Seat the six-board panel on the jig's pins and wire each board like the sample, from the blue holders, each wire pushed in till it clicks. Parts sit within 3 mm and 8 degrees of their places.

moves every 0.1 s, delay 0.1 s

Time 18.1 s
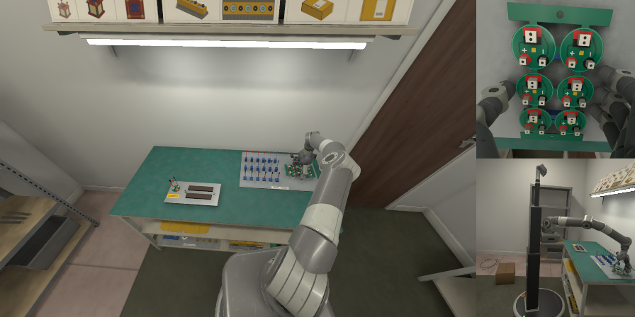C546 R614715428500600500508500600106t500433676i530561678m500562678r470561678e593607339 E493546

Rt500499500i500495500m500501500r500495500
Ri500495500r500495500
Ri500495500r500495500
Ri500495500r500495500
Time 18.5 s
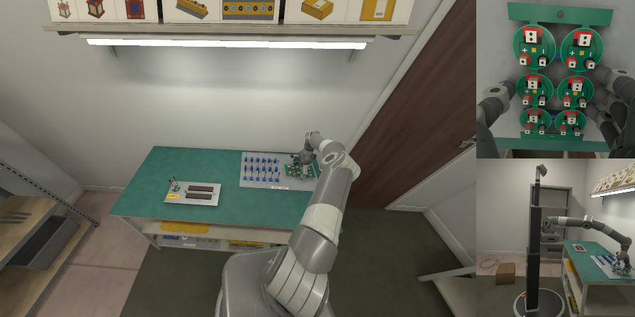C546 R614715428500600500508500600108t500433676i530556678m500564678r470555678e593607339 E493546

Ri500495500r500495500
Ri500495500r500495500
Ri500495500r500495500
Ri500495500r500495500
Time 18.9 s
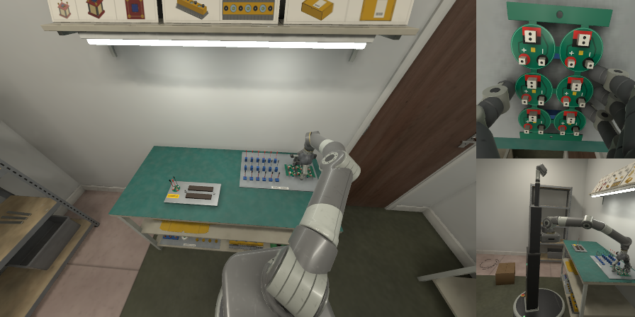C546 R614715428500600500508500600108t500432676i530550678m500563678r470550678e593607339 E493546

Rt500508500i500499500m500499500r500499500
Rt500514500i500498500m500496500r500498500
Rt500519500i500495499m500493500r500495499
Rt500518500i500491499m500492500r500492499
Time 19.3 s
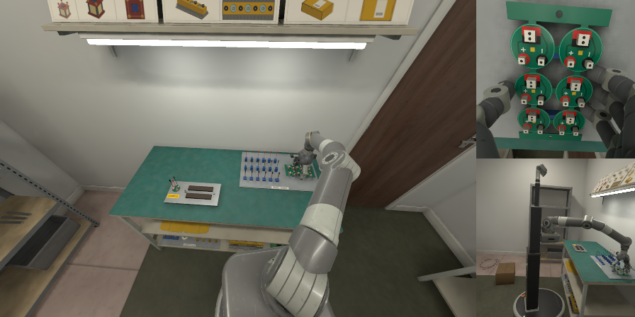C546 R614715428500600500508500600104t500435676i530550678m500562678r470550678e593607339 E493546

Rt500518500i500489499m500491501r500489499
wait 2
R500494500m500491500r500490499
R500487500
R499476500
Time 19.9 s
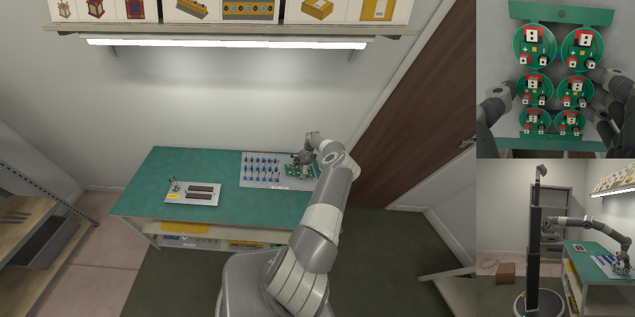C546 R613714428500600500508500600102t500436676i530550678m500562678r470549678e593607339 E493546

R498466499
R495456498
R490451497
R482452495e496465490
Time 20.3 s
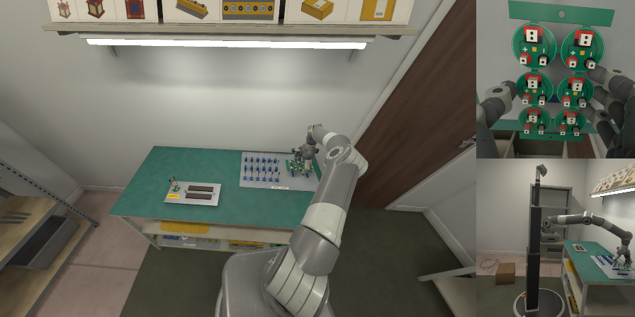C546 R612700428500600500508500600102t500436676i530550678m500562678r470549678e593596337 E493546

R474456493e496466488
R465464491
R457473489
R452484487
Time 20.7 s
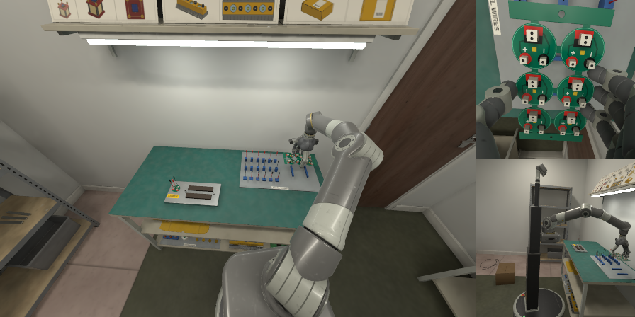C546 R599680424500600501508499600102t500436676i530550678m500562678r470549678e589576330 E493546

R450492486
R450499486
R449503487e489487498
R449506487e489491500
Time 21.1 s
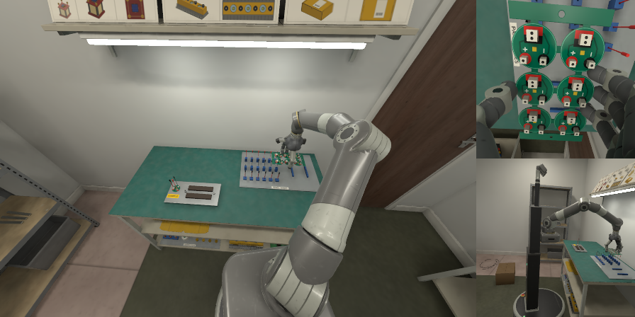C546 R577677419500600501508499600102t500436676i530550678m500562678r470549678e583567328 E493546

R450507486e487491501
R450507486e485492503
R450508486e484493504
R449507486e483495505
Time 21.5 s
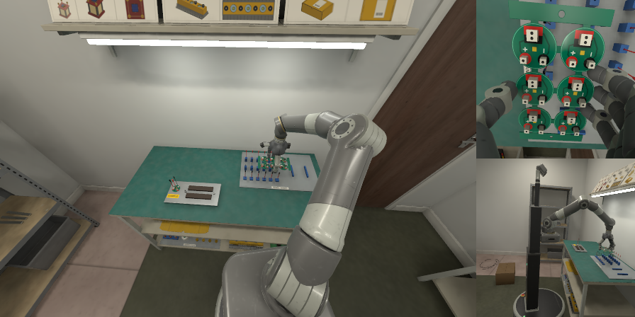C546 R554680413500600500508500600102t500436676i530550678m500562678r470549678e576563329 E493546

R449507486
R450507486
R450507487
R450507487
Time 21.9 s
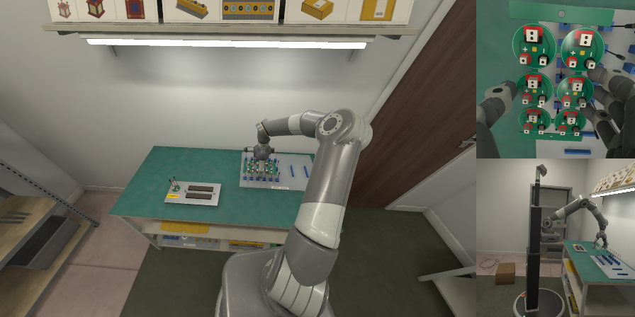C546 R532684407500600500508500600102t500436676i530550678m500562678r470549678e567561332 E493546

R450507486e480501509
R450507486500499500500e480503509
R450507486
R450508486
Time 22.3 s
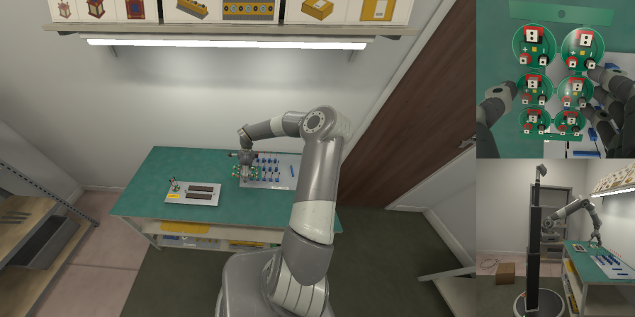C546 R509687401501600500507500600102t500436676i530550678m500562678r470549678e556562336 E493546

R449507486500500501500
R450507486
R450507486e473508509
R450507486e472510509
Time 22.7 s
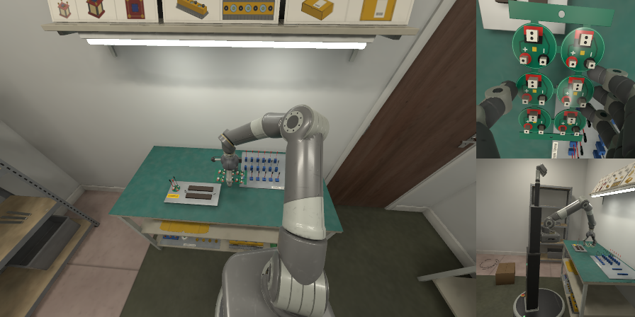C546 R487690395500600500507500600102t500436676i530550678m500562678r470549678e544565341 E493546

R450507487e470510507
R450507487e468510506
R450507486e467511505
R450508486e466513505
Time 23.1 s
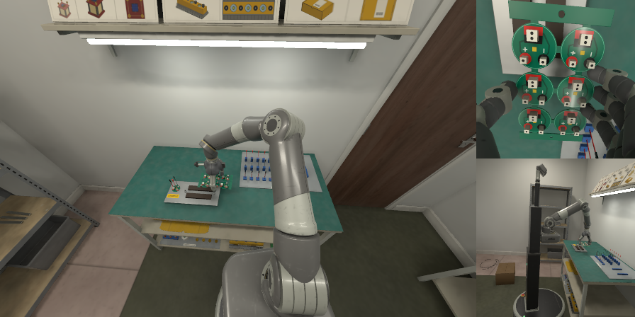C546 R464694390500600500507500600102t500436676i530550678m500562678r470549678e529569344 E493546

R452510487500499501500e467515504
R461517489e471517504
R473522492e478519505
R487520497e487515505
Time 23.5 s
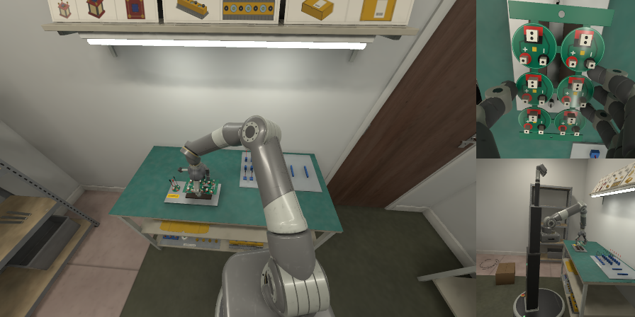C546 R445700385500600499507501600102t500436676i530550678m500562678r470549678e516577346 E493546

R496515499e495510504
R500508499
hold
R501499501501500500500
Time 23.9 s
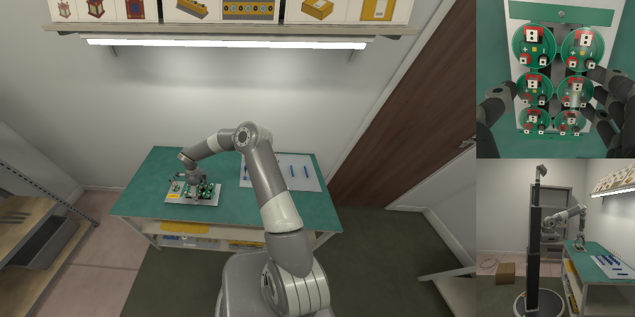C546 R443706384500600499507501600102t500436676i530550678m500562678r470549678e515580347 E493546

hold
hold
R501502501
R501504502
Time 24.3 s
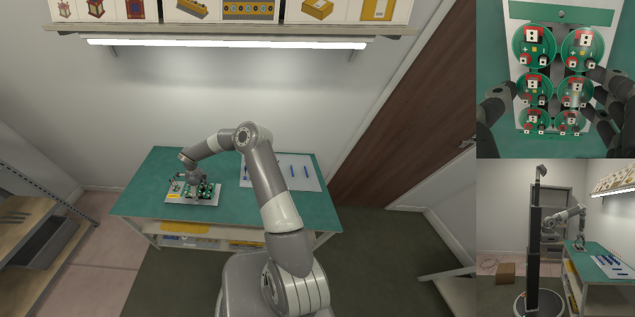C546 R443706384500600500507500600102t500436676i530550678m500562678r470549678e515580347 E493546

R501506502
R500507502
R500507501
R500506501
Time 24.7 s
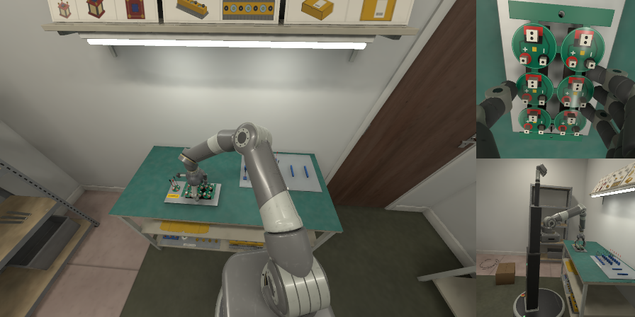C546 R443709385500600500507500600102t500436676i530550678m500562678r470549678e514582348 E493546

R500504500
R500503500t500513500i500492499m500494500r500493499
Rt500504500i500497500m500498500r500498500
R500501500t500499500i500501500m500501500r500501500
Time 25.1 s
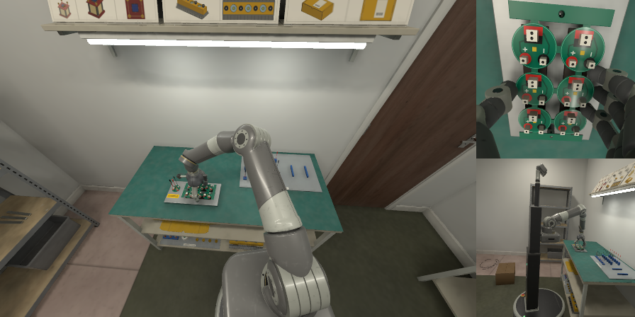C546 R443711385500600500507500600103t500435676i530550678m500562678r470549678e514583348 E493546

R500502500t500498500i500503500m500502500r500502500
R500503500m500503500r500502500
R500503500m500502500
R501502500m500500501r500501500
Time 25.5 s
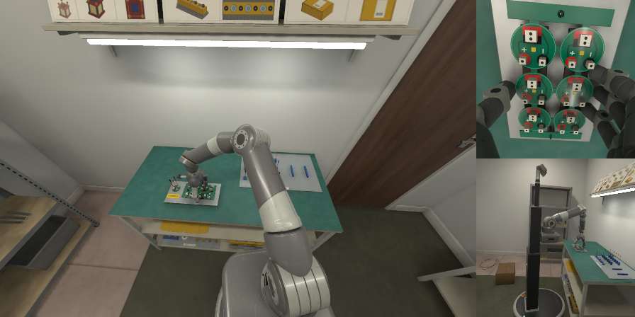C546 R443712385500600500507500600108t500433676i530552678m500564678r470551678e513584348 E493546

Rm500497500
R500501500m500495500
hold
Rm500497500
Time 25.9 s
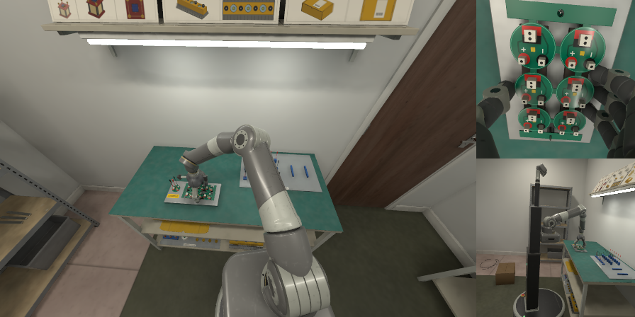C546 R443712385500600500507500600105t500433676i530553678m500561678r470552678e513584348 E493546

Rt500498500i500503500m500499500r500503500
Rt500495500i500512500m500504500r500513500
Ri500512500m500505500r500513500
Rt500499500
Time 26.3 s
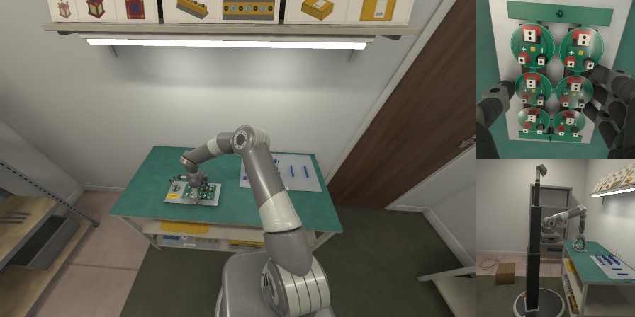C546 R443712385500600500507500600109t500430676i530559678m500563678r470559678e513584348 E493546

Rt500503500m500501500
hold
R501499500t500501500i500503500m500502500r500503500
R501497500t500495500i500507500m500506500r500507500
R500494500
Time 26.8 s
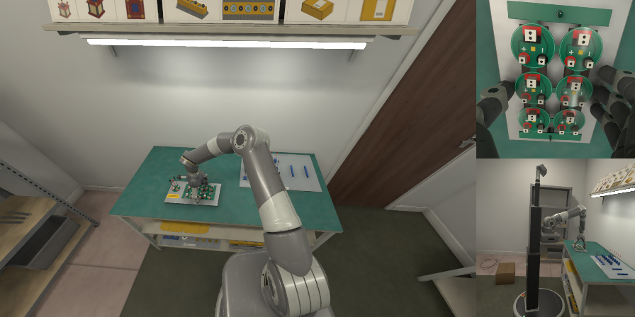C546 R443712385500600500507500600111t500431676i530566678m500566678r470566678e514583348 E493546

R500489500
R500485500
R500486500
R500489500
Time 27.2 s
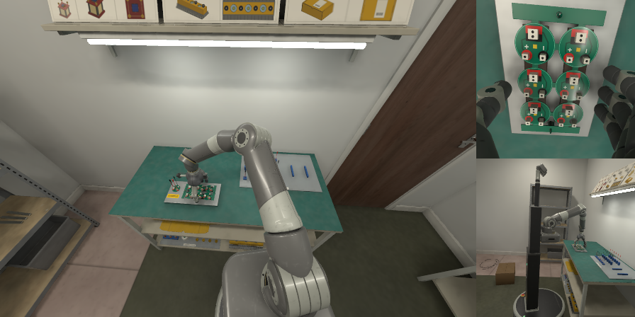C546 R443707385500600500506500600120t500427676i530571678m500571678r470571678e514580347 E493546

R500494500
R500498500
hold
R500500500
Ri500501500m500501500
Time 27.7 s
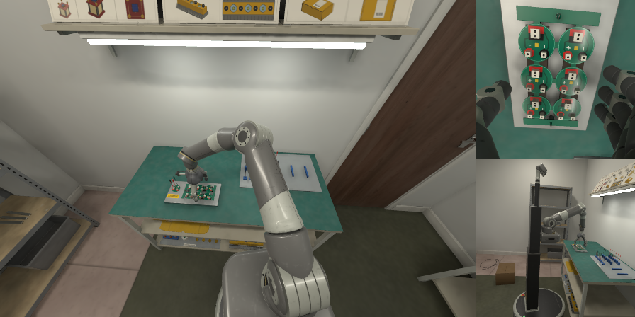C546 R443705385500600500507500600121t500427676i530571678m500571678r470571678e515579346 E493546

Rt500497501i500509499m500504500r500509499
Rt500494502i500526495m500510501r500526495
Rt500485501i500541487m500515500r500541487
Rt500485500i500539483m500515499r500539483
Rt500490500i500525486m500509499r500525486
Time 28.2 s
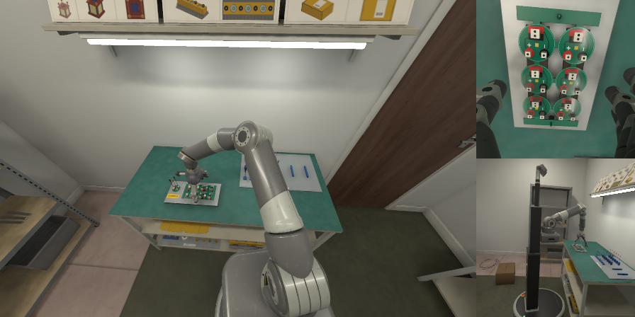C546 R443705385500600500507500600144t500416677i530604671m500584679r470604671e515579346 E493546

Rt500495500i500512492
Rt500497499i500507494r500507494
hold
R500499500t500503499m500495500
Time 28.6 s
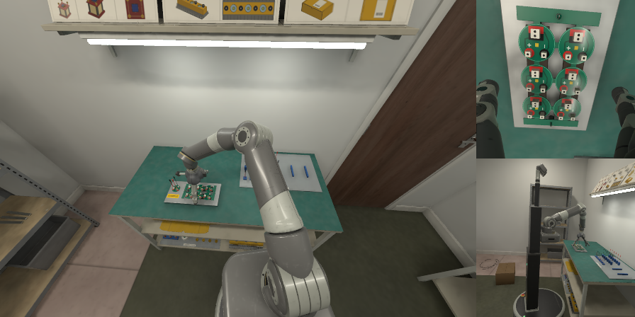C546 R443705385500600500507500600152t500408676i530623658m500590678r470623658e515579346 E493546

R502494501501501500500t500511499m500487500
R504488504501502500500t500511500m500488500
R510485509501503500500t500510500m500489500e510493499
R515486514501503500500t500508500m500488500
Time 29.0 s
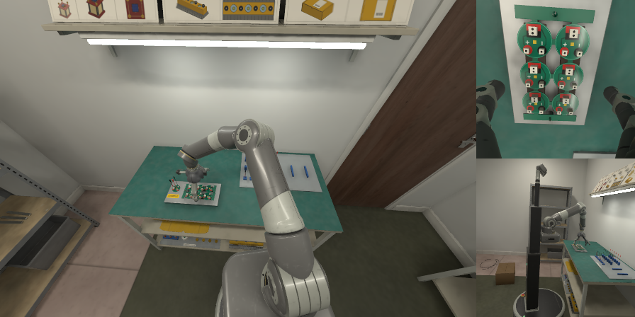C546 R444701387500600501509499600135t500419676i530624657m500578678r470624657e516577346 E493546

R518490517500503500500t500507500m500488500
R519493517500502499500t500506500m500489500
R519494518501502499500t500507499m500488500
R519494519501503500500t500507499m500488500
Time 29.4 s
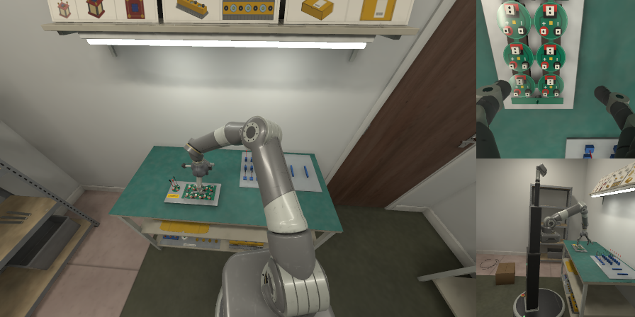C546 R454697395501600503513497599111t500428677i530624657m500562678r470624657e522574346 E493546

R520494519501503500500t500508499m500488500
R520495518501503500500t500509500m500488500
R519494517t500509500m500488500
R519494518500502499500t500510500m500488500
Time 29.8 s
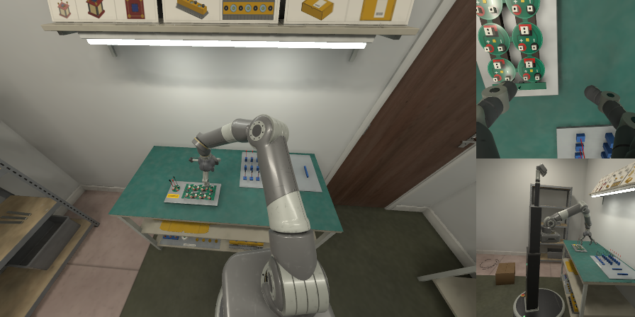C546 R461695402500600504517496599090t500436676i530624657m500549678r470624657e526574346 E493546

R519494519501503499500t500510500m500488500e510502503
R519495518501503500500t500510500m500488500
R520495518501503500500t500510500m500488500
R519494518t500511500m500488500
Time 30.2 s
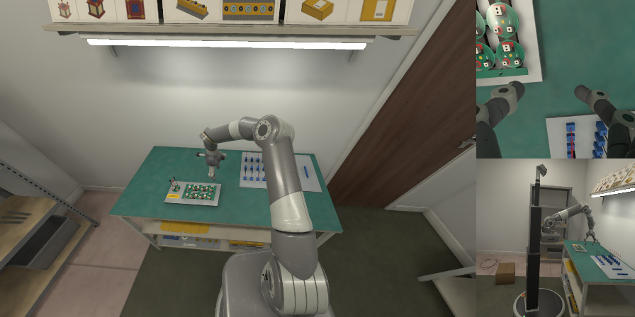C546 R471692411501600505521495598062t500448676i530624657m500533678r470624657e531575347 E493546

R518494518501502500500t500512500m500488500
R519494518501503500500t500512500m500488500
R520494518501503499500t500512500m500494500
R520494519501503499500t500512500m500495500
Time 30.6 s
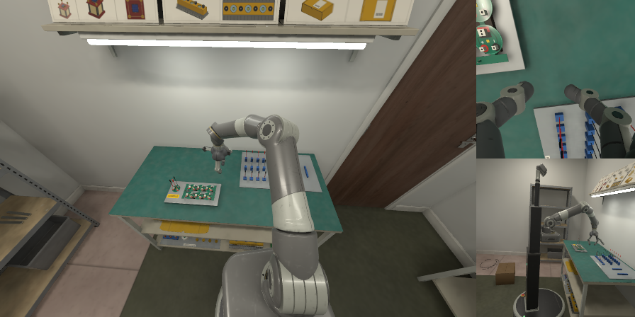C546 R480689419502600506525494597036t500461676i530624657m500520678r470624657e534575347 E493546

R519495518501502500500t500512500
R519495518501502500500t500513500
R519495518501503500500t500513500
R519494518501503500500t500502499i500499501m500495498r500499501
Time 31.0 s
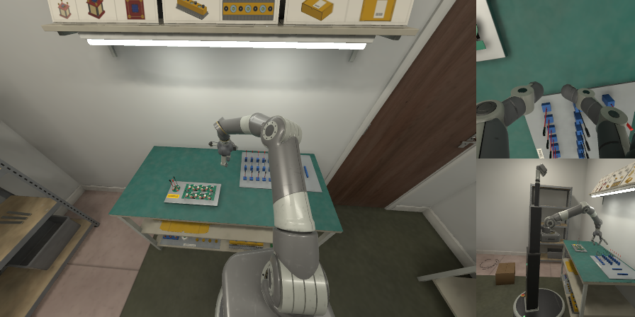C546 R488687427502600507529493596019t500475676i530624657m500518678r470624657e537577348 E493546

R519494518501502500500t500503500i500501500m500500499r500501500e507507504
R519495518501503499500t500503499i500500501m500497499r500500501e507508503
R519495518501503499500t500508498i500495504m500493497r500495504
R519494518501502500500t500503500i500499501m500502501r500499501
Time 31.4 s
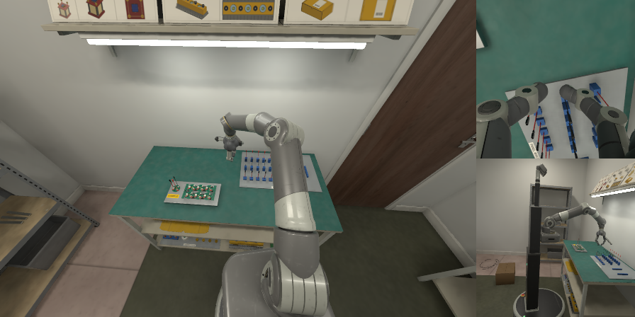C546 R496685434503600508532492594014t500478676i530625656m500515677r470625656e539579349 E493546

R519494518501502500500t500502500m500499500
R519494518501503500500t500499501m500505502
R519494518501503500500m500503501r500503497
R519495518501502499500i500502498
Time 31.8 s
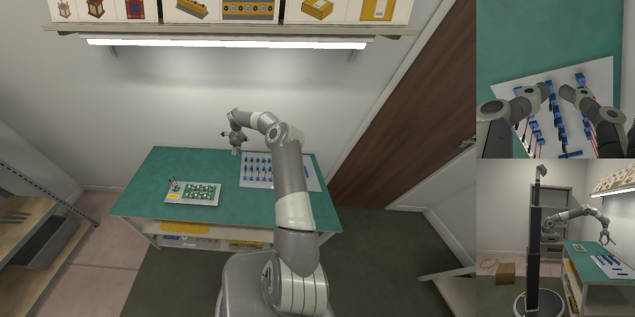C546 R506682443503600509536491593012t500480676i530623658m500516678r470623658e541583351 E493546

R519495518501502499500r500502498
R519495519501503500500
R520496518501503500500i500502498r500504496
R519498518501502499500
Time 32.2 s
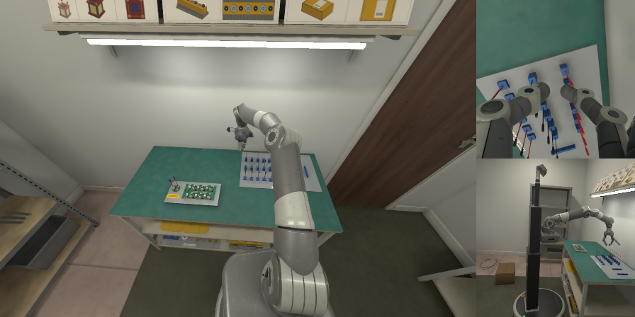C546 R513680450504599509539490591013t500480676i530623659m500517678r470622659e541587352 E493546

R514503514501502499500i500503497
R509508509
R505508505501501500500r500504496
R502505502
